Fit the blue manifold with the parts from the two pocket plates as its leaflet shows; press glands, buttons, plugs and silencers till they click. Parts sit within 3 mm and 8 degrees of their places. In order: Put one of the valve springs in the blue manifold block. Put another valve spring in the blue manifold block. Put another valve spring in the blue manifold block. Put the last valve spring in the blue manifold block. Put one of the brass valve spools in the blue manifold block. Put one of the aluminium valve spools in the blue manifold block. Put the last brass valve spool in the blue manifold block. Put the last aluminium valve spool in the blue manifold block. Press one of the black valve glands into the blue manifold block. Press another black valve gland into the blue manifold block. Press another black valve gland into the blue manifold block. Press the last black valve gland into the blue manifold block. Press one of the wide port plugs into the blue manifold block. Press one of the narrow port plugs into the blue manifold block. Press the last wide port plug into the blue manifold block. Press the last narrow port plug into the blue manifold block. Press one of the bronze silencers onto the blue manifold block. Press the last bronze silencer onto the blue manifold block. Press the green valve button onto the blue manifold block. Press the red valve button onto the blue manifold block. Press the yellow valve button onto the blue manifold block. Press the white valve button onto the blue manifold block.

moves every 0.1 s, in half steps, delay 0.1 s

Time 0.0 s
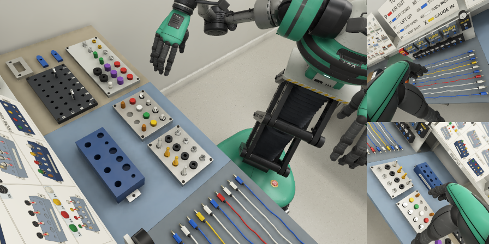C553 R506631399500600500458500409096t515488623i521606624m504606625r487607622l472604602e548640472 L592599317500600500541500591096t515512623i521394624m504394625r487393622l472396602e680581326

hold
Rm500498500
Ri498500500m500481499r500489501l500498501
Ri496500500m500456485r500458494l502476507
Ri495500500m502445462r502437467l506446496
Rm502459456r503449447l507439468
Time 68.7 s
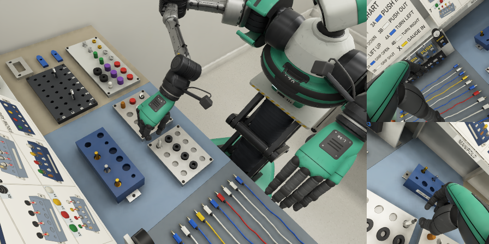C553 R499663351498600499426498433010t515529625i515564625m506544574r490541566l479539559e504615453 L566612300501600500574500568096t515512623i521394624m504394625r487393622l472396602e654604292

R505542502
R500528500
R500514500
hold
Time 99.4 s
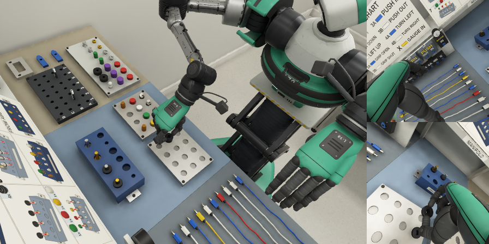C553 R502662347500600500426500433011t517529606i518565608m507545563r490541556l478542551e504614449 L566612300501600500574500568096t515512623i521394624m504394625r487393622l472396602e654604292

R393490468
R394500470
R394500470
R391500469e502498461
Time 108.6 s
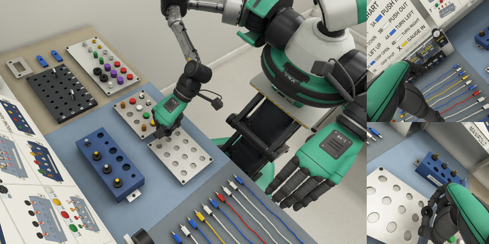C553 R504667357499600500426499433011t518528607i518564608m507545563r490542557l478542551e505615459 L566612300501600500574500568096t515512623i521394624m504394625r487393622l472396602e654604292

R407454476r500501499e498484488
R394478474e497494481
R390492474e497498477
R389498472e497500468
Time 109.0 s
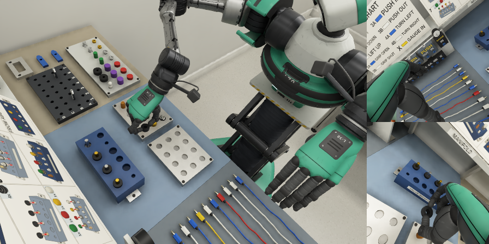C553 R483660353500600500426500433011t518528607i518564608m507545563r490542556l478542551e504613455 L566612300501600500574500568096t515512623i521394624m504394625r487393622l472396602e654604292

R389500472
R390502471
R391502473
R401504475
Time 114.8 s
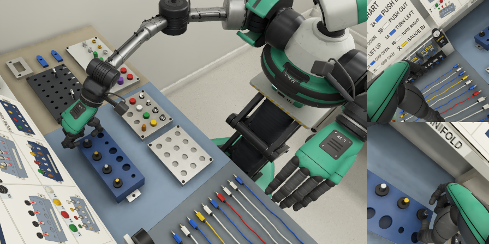C553 R448667344504600501426503433022t517521607i517573609m507543574r490540565l478539560e505617435 L566612300501600500574500568096t515512623i521394624m504394625r487393622l472396602e654604292

Rt501478517i498526516
Rt500471512i499528509
Rt500477504
Rt498488499i501507499
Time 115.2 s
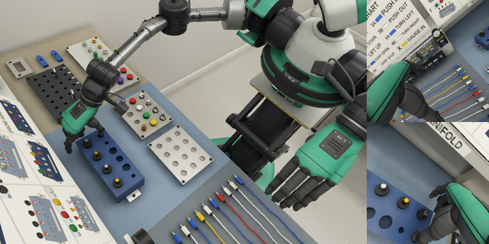C553 R448667344504600501426503433067t518492624i515604624m507543574r490540566l479539560e505617435 L566612300501600500574500568096t515512623i521394624m504394625r487393622l472396602e654604292

Rt498496499
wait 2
R501490502t499503501i500491502
R501480502t499508501i499485502
R501470502t499512501i499484501
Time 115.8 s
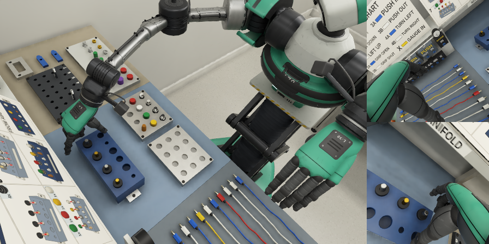C553 R448666344504600501426503433067t515490624i515600625m507543574r490540566l479539560e505617435 L566612300501600500574500568096t515512623i521394624m504394625r487393622l472396602e654604292

R507468505t500512500i500488500
R520474512t500511500i500489500e496482522
R533484521t500511500i500488500
R546492532t500513500i500488500
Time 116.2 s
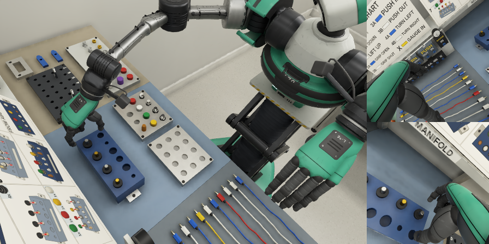C553 R451661346503600501426503433044t515505624i515583625m507543574r490540566l479539560e504614440 L566612300501600500574500568096t515512623i521394624m504394625r487393622l472396602e654604292

R556498538500500500500t500511500i500488500
R561498543501500502500t500510500i500488500
R562500542t500509500i500494500
R565500543500500500500t500509500i500495500
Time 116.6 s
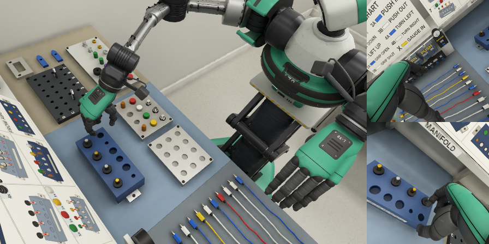C553 R462660354502600501426502433023t515518625i515568626m507543574r490540566l479539560e504614453 L566612300501600500574500568096t515512623i521394624m504394625r487393622l472396602e654604292

R564500541500500500500t500507500i500498500
R565500543t501508498i502487497m500500499r500501499l500500499e509494552
R564500541500500500500t500501500i500499500m499500500r500500501l500500499e511492551
R562500542t500503499i500497499r500500501
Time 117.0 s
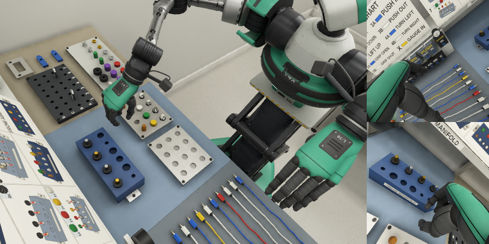C553 R475660362501600500426501433009t515528624i516559624m507543574r490540565l479539559e506613465 L566612300501600500574500568096t515512623i521394624m504394625r487393622l472396602e654604292

R562500542500500500500t501515496i502488496m500500498r500500499l500500499
R563500544501500502500t500500501i500503500m500500501r500501500l500500501
R563502544t500502500i500501500m501500500l500500501
R561510540t499493502i498511503m500500501r500500501
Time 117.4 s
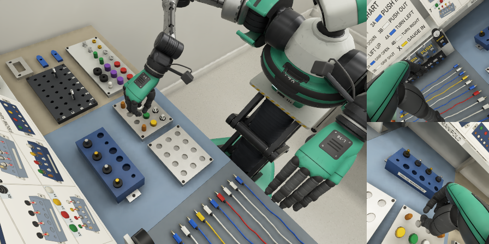C553 R488660371500600500426499433002t516534623i516557623m506543574r490540565l479539559e509614475 L566612300501600500574500568096t515512623i521394624m504394625r487393622l472396602e654604292

R561520538
R552534534500500500500i499504501
R541544526
R524548517
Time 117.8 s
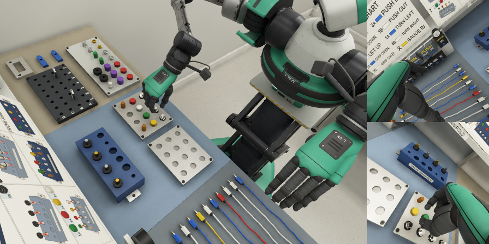C553 R500665378499600500426499433010t515529624i515564625m506544574r490540566l479539560e512615481 L566612300501600500574500568096t515512623i521394624m504394625r487393622l472396602e654604292

R513546507
R504536503
R503526501
R500518500
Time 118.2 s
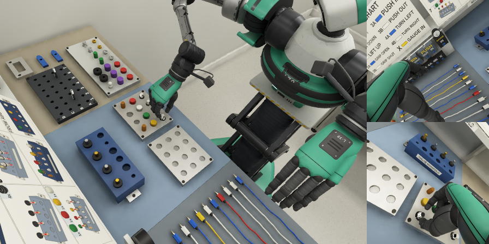C553 R502674380499600500426499433010t515529624i515564625m506544574r490540566l479539560e513617482 L566612300501600500574500568096t515512623i521394624m504394625r487393622l472396602e654604292

R500514500
R500508500
hold
hold
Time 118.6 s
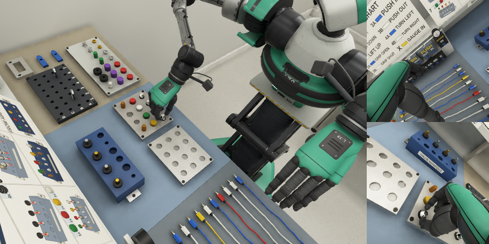C553 R502676380499600500426499433010t515529624i515564625m506544574r490540566l479539560e513618482 L566612300501600500574500568096t515512623i521394624m504394625r487393622l472396602e654604292

hold
R500498500t500505500i500496500
R498498501
Ri501495500
Rt500504500i501495500
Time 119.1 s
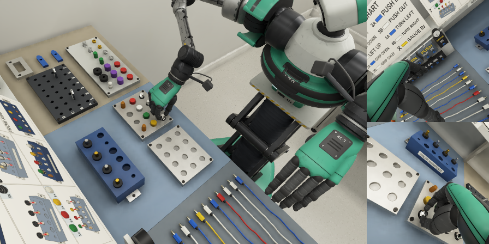C553 R502676380499600500426499433003t515533624i516560625m506544574r490540566l479539560e513618482 L566612300501600500574500568096t515512623i521394624m504394625r487393622l472396602e654604292

R501498502t500504500i501495500
Rt500501500i500499500
Rt500504498i500495498m500500499r500500499l500500499
R500500500t501506498i501494497m500500497r500500497l501500497
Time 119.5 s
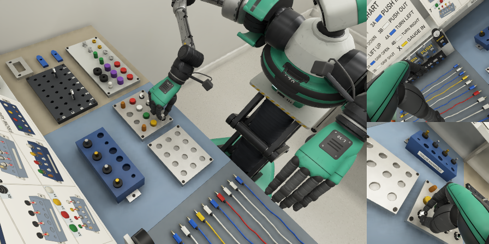C553 R502676380499600500426499433002t515534624i516558626m506544574r490540566l478539560e513617482 L566612300501600500574500568096t515512623i521394624m504394625r487393622l472396602e654604292

Rt501508498i501492498
R500492500i501493498m500500497r500500497
R500482500m500500497r500500497l500500498
R498464496m500500497l500500498
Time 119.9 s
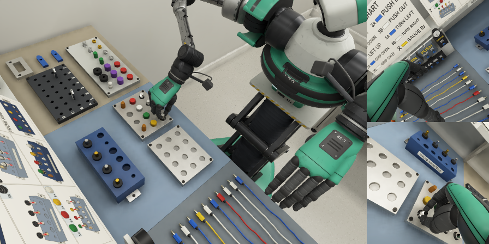C553 R502675380499600500426499433001t515535624i516557626m506544570r490540562l479539556e513617482 L566612300501600500574500568096t515512623i521394624m504394625r487393622l472396602e654604292

R494448489m500500497r500500497l500500498e494480489
R483440464e482482465
R470444434m500500497r500501498l500501498e470488434
R459464409e465494410
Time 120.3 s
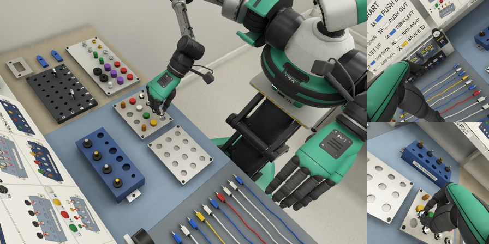C553 R499664373499600500426499433001t515535624i516557625m506544567r491540559l479539554e509614475 L566612300501600500574500568096t515512623i521394624m504394625r487393622l472396602e654604292

R453482396
R453496392r499501499l500501499
R453500392
R453500392e491500392
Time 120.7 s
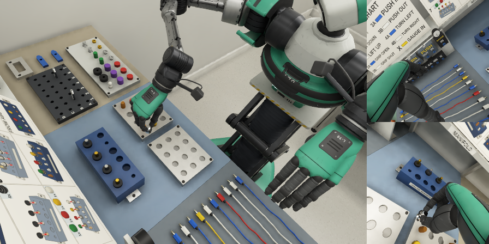C553 R489661351500600500426500433001t515535624i516557625m506544566r490542558l478541553e504614453 L566612300501600500574500568096t515512623i521394624m504394625r487393622l472396602e654604292

R452502394e499498394
R456504403499500503500e507500404
R462508418
R475514448
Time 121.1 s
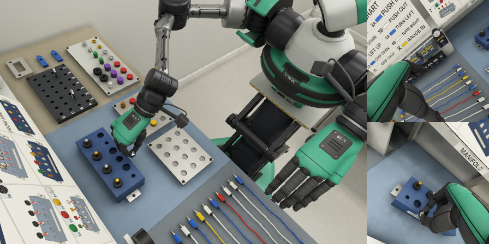C553 R480662331500600501426501433001t515535624i516557625m506544566r490542558l478541553e505614433 L566612300501600500574500568096t515512623i521394624m504394625r487393622l472396602e654604292

R487518475
R495514494
hold
hold
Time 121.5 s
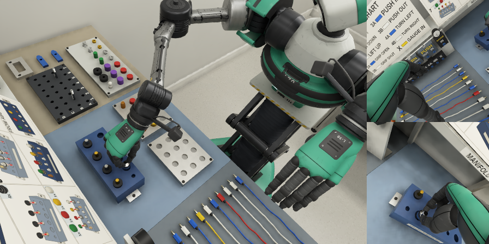C553 R478665328499600500426500433001t515535624i516557625m506544566r490542558l478541553e506616430 L566612300501600500574500568096t515512623i521394624m504394625r487393622l472396602e654604292

hold
R502500499
R502502499498500501500
R501504497
R500506500
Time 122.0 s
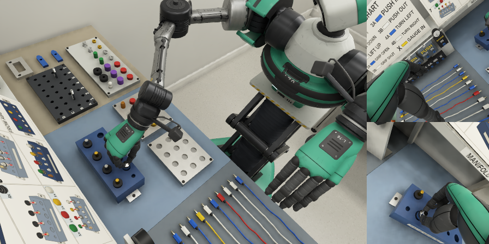C553 R478665328499600500426499433001t515535624i516557625m506544566r490542558l478541553e506616430 L566612300501600500574500568096t515512623i521394624m504394625r487393622l472396602e654604292

R500508500
R500512500
R500512500
R500512500
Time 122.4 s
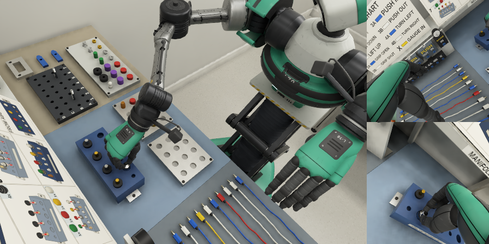C553 R478667327499600500426499433001t515535624i516557625m506544566r490542558l478541553e506617430 L566612300501600500574500568096t515512623i521394624m504394625r487393622l472396602e654604292

R501510502
R501508502
hold
R500500500
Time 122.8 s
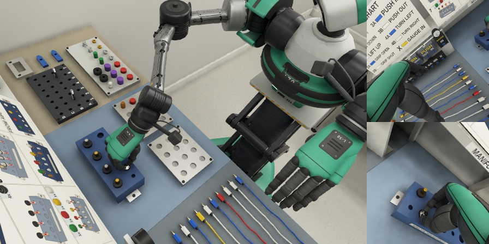C553 R478669328499600499426499433001t515535624i516557625m506544566r490542558l478541553e506618430 L566612300501600500574500568096t515512623i521394624m504394625r487393622l472396602e654604292

hold
Rt500505499i501495499
Rt500502500i500498500
Rt500499500i500501500
Rt500499500
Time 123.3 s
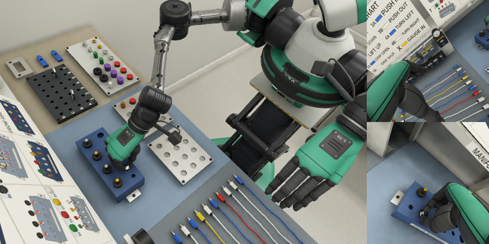C553 R478669328499600499426499433002t515534625i516557626m506544565r490542558l478541553e506618430 L566612300501600500574500568096t515512623i521394624m504394625r487393622l472396602e654604292

Rt500498499i500502499
Rt500498500i499503500
Rt500497500i499503500
Rt500497500
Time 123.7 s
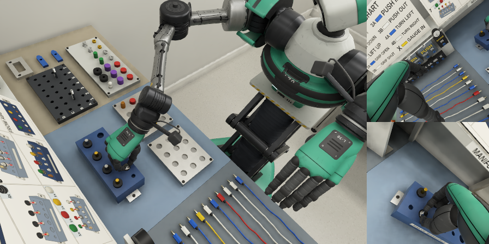C553 R478669327499600500426499433005t515532624i516560625m506544565r490542558l478541553e506618430 L566612300501600500574500568096t515512623i521394624m504394625r487393622l472396602e654604292

R500498500i500502500
R500492500
R500484500t501501500
R501482502i500501500m500500502r500500502l500499502
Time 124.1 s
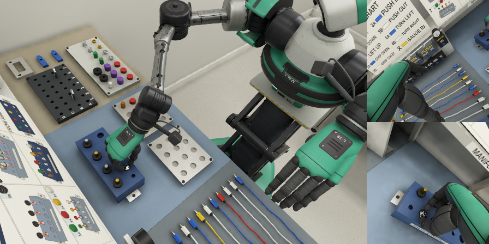C553 R478668327499600500426499433008t515530624i516562625m506544565r490542558l478541553e506617430 L566612300501600500574500568096t515512623i521394624m504394625r487393622l472396602e654604292

R501484502502500499500t500501500r500500504l501498503
Rm500500507r500499503l501497503
Rr500500502l501498503
Rm500500505r500500502l500500502
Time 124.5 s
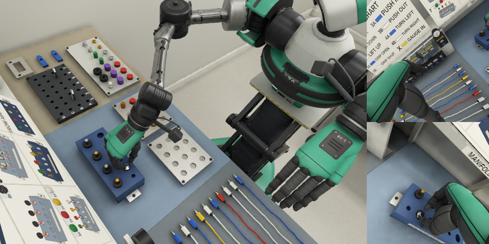C553 R478666328499600500426500433008t515531624i516563625m507543570r490541561l479538556e506616430 L566612300501600500574500568096t515512623i521394624m504394625r487393622l472396602e654604292

R500498500r500500502l500500502
Rm500500502r500500502
Rr500500502l500500502
Rr500500502
R500498500
Rr500499501l501501501
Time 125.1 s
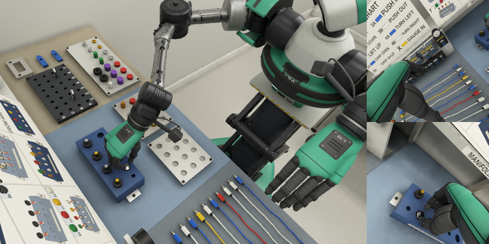C553 R478666328499600500426500433008t515531624i516563625m507544574r490541566l479539560e506616429 L566612300501600500574500568096t515512623i521394624m504394625r487393622l472396602e654604292

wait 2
R501498502t500505500i500495500
hold
Ri500495500
R500500500t500504500i501495500
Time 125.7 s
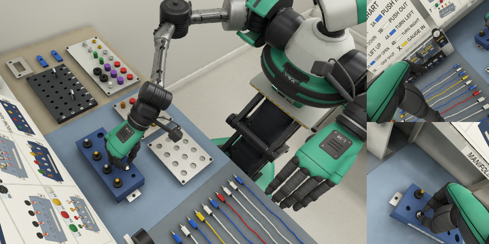C553 R478665328499600500426500433001t515535624i516558626m507544574r490540566l479539560e506616430 L566612300501600500574500568096t515512623i521394624m504394625r487393622l472396602e654604292

R500504500t500504500i501495500
R500506500t500504500i501495500
R500512500t500504500i501496500
R500518500t500504500i500497500
